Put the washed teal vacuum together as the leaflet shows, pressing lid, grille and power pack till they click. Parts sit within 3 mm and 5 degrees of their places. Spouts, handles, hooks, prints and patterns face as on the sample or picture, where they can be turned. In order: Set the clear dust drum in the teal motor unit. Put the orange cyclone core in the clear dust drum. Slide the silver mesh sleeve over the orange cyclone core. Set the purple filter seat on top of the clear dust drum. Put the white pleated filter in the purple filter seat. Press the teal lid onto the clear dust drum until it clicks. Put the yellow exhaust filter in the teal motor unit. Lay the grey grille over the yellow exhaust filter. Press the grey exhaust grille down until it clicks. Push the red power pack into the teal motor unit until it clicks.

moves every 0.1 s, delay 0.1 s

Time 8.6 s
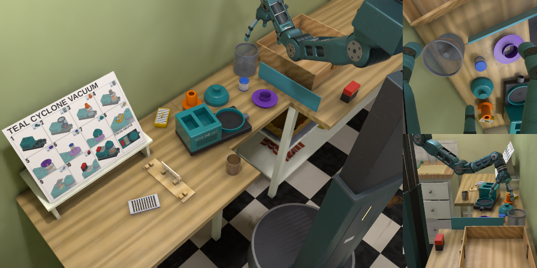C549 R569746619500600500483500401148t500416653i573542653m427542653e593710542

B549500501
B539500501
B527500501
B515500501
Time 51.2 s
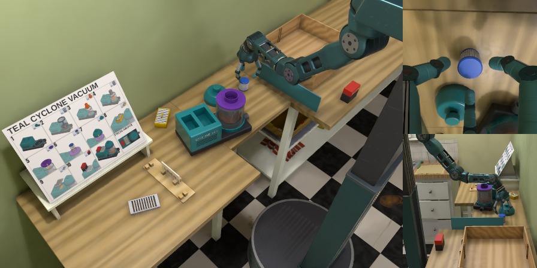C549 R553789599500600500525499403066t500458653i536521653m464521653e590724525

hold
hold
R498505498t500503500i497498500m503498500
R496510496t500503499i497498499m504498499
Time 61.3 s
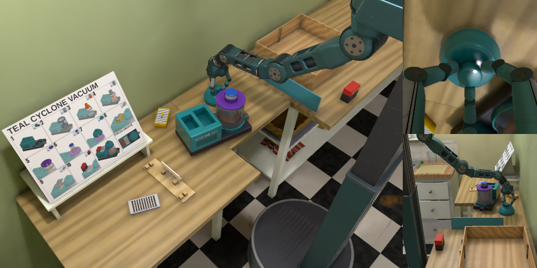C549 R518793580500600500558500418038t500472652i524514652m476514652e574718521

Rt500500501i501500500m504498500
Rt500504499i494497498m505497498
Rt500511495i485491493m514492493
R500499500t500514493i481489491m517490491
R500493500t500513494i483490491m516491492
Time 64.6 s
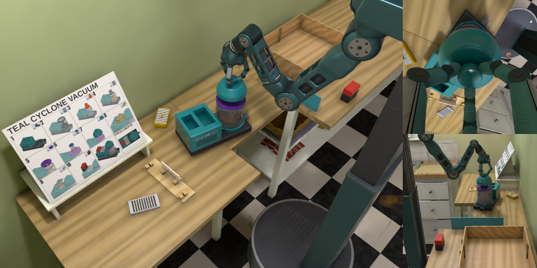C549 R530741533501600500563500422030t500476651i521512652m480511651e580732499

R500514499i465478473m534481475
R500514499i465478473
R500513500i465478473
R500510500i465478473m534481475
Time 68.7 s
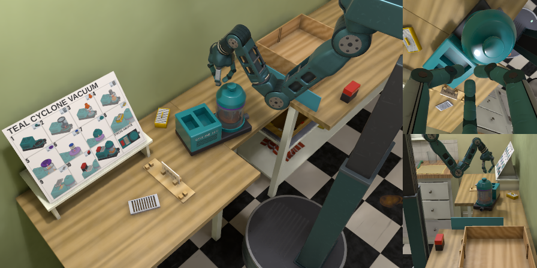C549 R514738527500600500572500430018t500481651i514508650m486508650e566731500

R500500499500499500500 B542502555
Rt500499500 B533501545
B521500528
B507500511
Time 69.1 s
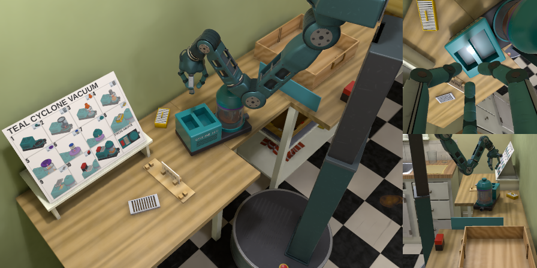C549 R490739519501600500583499444029t500477653i520511653m480512653e547731501

R504498500
hold
hold
hold
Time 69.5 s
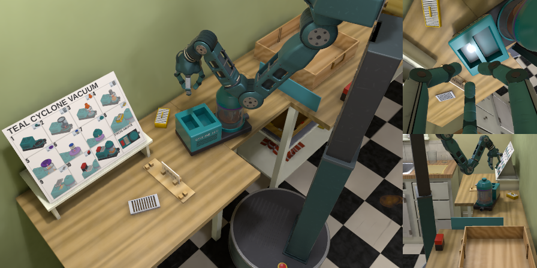C549 R489739518500600500584500445029t500477653i520511653m480512653e545731501

hold
hold
hold
hold
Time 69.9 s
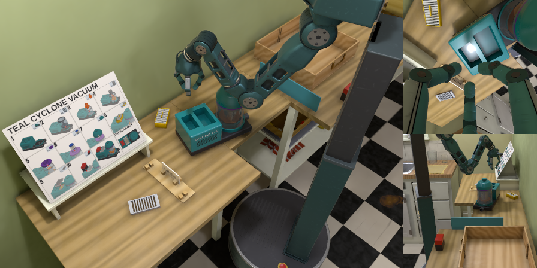C549 R488739517500600500584500445029t500477653i520511653m480512653e545731500

R494499498
R484500497500501500500
R471500496500503500500
R462501497500505500500
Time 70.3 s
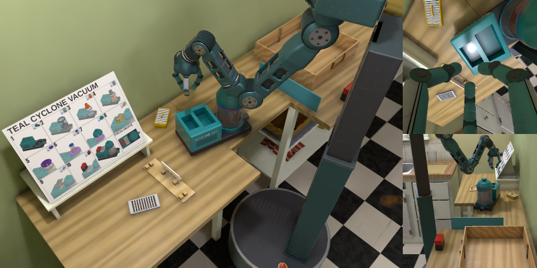C549 R486739517500600500584500445029t500477653i520511653m480512653e543730500

R456502503500507500500
R454504510500510501500
R459509521500513501500
R467515531501515501500
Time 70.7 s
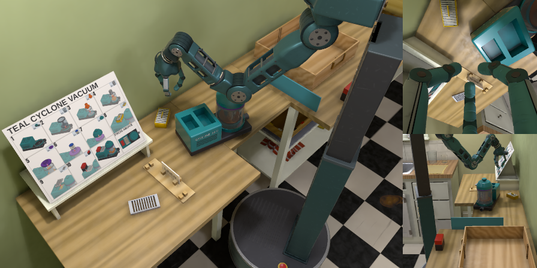C549 R467740518501600500577499436029t500477653i520511653m480512653e532723500

R477522538501517501500
R485529540500518501500
R492536538500518501500
R496541532501516501500
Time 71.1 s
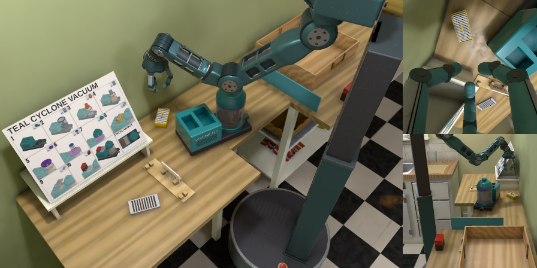C549 R456749532501600500560499420030t500477653i520511653m480512653e526716506

R499543522501514501500
R500539514501511501500
R501531507501508501500
R501521503500505501500
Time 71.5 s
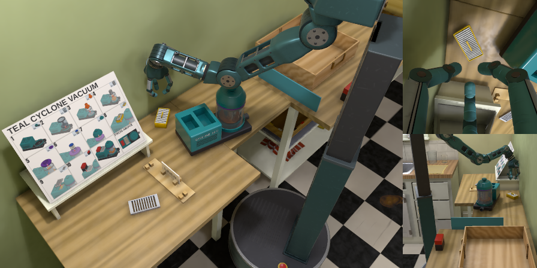C549 R455767543501600500542500409030t500477653i520511653m480512653e525714510

R501510501
R500502500
R500500500
hold
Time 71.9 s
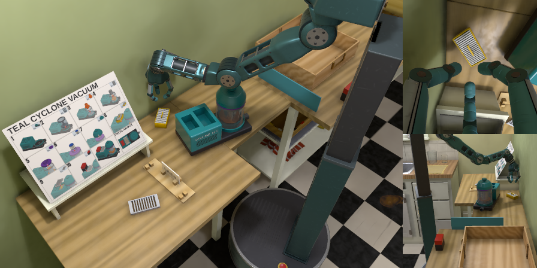C549 R455772543500600500538500407030t500477653i520511653m480512653e526714510

R500501500
R500505500e500505500
R500512500e500513500
R500519500e500520500
R500525500e500522500
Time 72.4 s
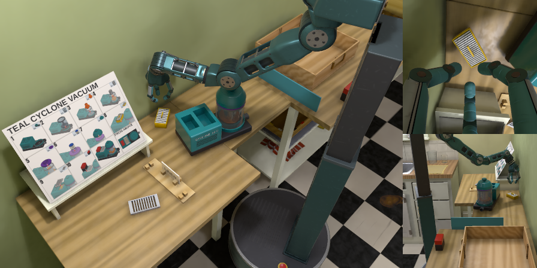C549 R455775543500600500538500407030t500477653i520511653m480512653e526717510

R500527500e500521500
R500523500e500520500
R500520500e500520500
R500519500e500520500
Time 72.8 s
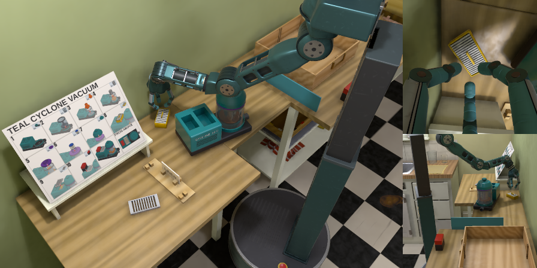C549 R455786543500600500538500407030t500477653i520511653m480512653e526726510

R500516500e500520500
R500509500e500516500
R500502500
hold
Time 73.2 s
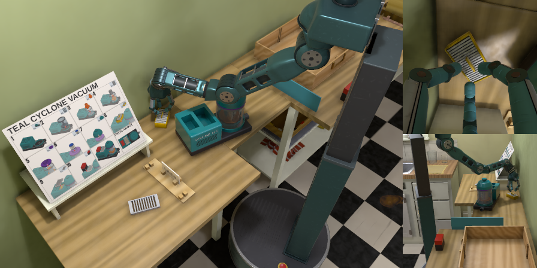C549 R455792543500600500538500407030t500477653i520511653m480512653e526734510

hold
hold
R500501500
R500506500500499500500
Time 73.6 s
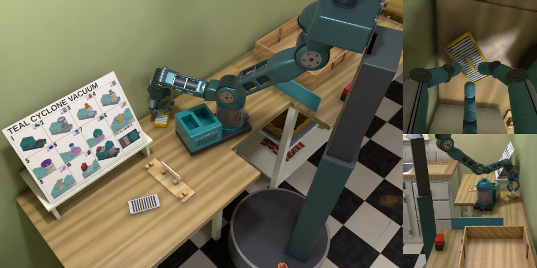C549 R455792543500600500538500407030t500477653i520511653m480512653e526734510

R500510500500498500500t500504500i497498500m503498500
R501513500t500503499i497498499m503498499
R500513500t500507497i491495496m509495496
R500511500t500501499i499499499m502499499
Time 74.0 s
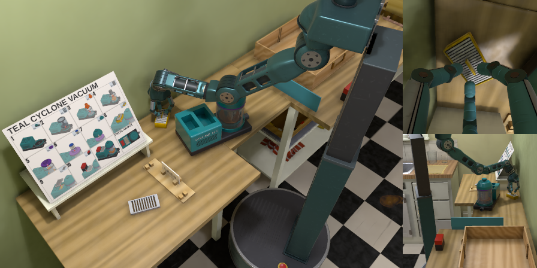C549 R455796543500600500539500408025t500479653i518510653m482510653e526735510

R500507500t500504499i495497498m505497498
R500504500t500499502i502501502m498501502
R500503500t500502502i499500502m501499502
R500502500t500502501i499499502m501499502
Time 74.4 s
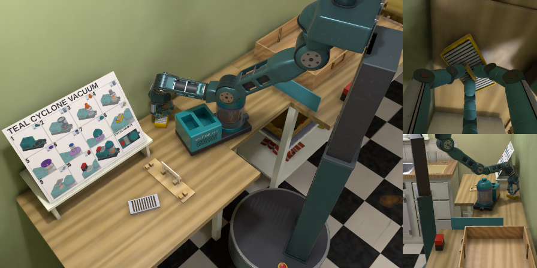C549 R455799543500600500539500408015t500483651i514508651m486508651e526734510

Rt500505500i497498500m504498500
Rt500505500i496497500m505497500
Rt500505500i496497500m505497500
Rt500505500i496498500m504497500
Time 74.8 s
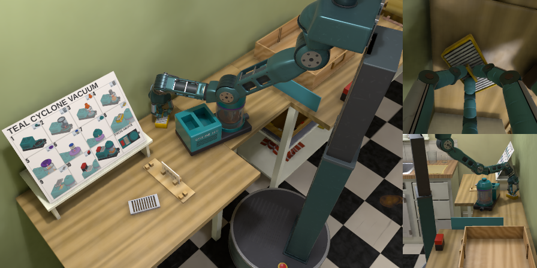C549 R455800543500600500539500408010t500487652i512507652m489507653e525734510

Rt500506500i500500499m501500500
Rt500506499i500500499
Rt500504498i495497498m505497498
R500500500t500507496i487493494m511493494
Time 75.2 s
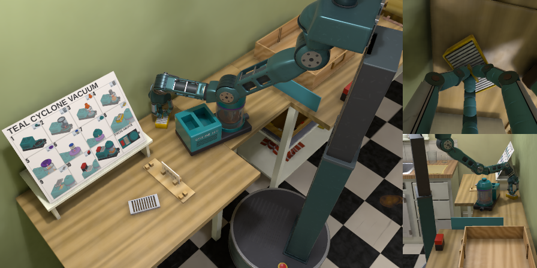C549 R455800543500600500539500408005t500492653i512507653m491505653e525734510

R500493500500499500500t500511492i481489489m517490489
R500483499500498500500t500513492i481489488m517490488
R500471495500496500500t500513492i481489488
R500462489500492500500t500508495i486492492m511493493
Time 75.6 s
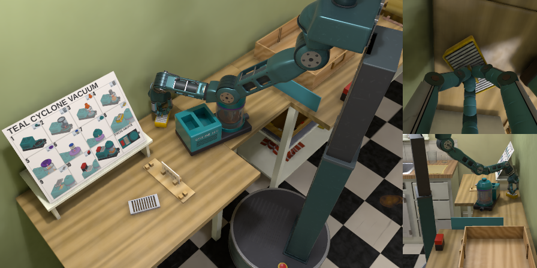C549 R455796543500600500541500409001t500493652i510506653m494504652e526735510

R500457479500488500500t500509495i485491491
R501457468500485500500t500511494i483490490m513492491
R503462460500484499500t500512494i482489489m515491490
R505467456500483499500t500513493i481488488m516490489
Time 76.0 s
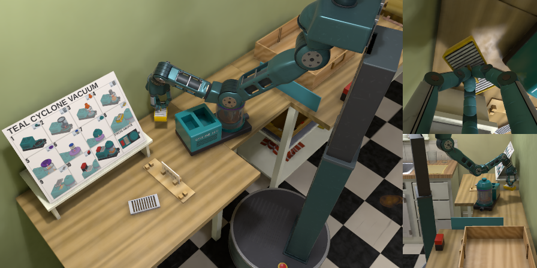C549 R455779535499600500555501417001t500493652i510506653m494504652e528738506

R510472453500482500500i481488488
R517477453499482500500i481488488
R526482460499483499500
R534486469500485499500
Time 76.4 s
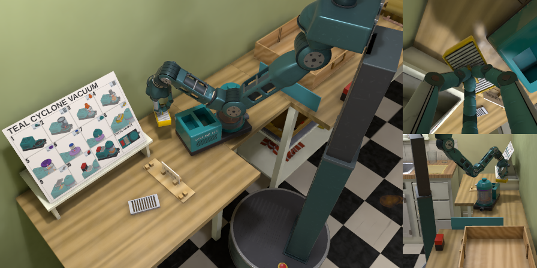C549 R460766515499600500575501434001t500493652i510506653m494504652e531741498

R543491482500489499500
R550495496499493499500
R553498509499496499500t500512493i481488487m515490489
R552500518i481488487m515490489
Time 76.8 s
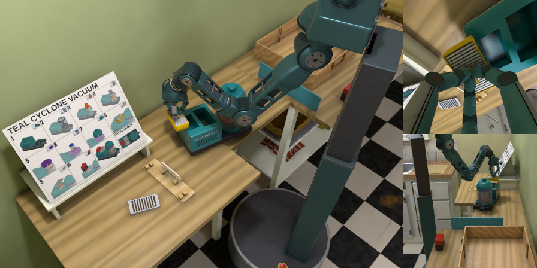C549 R478762506499600501586501448001t500493652i510506653m494504652e541749495

R547503522i481488487m515490489
R540506522i481487487m515490489
R527509517500502499500i481487487m515490489
R516510510t500510495i484489490m513491492
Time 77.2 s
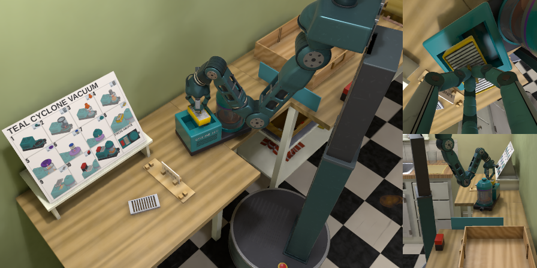C549 R498762514499600500586501449001t500493652i510506653m494504652e555756498

R507506505t500508496i485489491m511492493
Ri486490492m510493494
Ri486490491m510492493
Ri486489490m510492493
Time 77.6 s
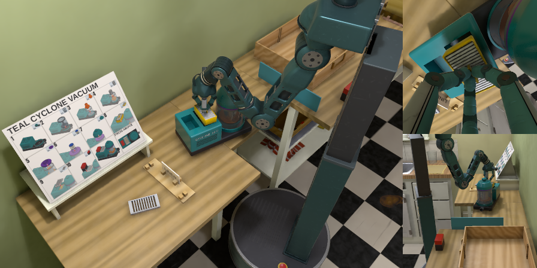C549 R502765517500600500586500448001t500493652i510506653m493504652e559758499

Ri486489490m510492493
R498501501498500497500i486489491m510492494
R497501503496499495500i486489491m510492493
R496502504495499494500i486489491m510492493
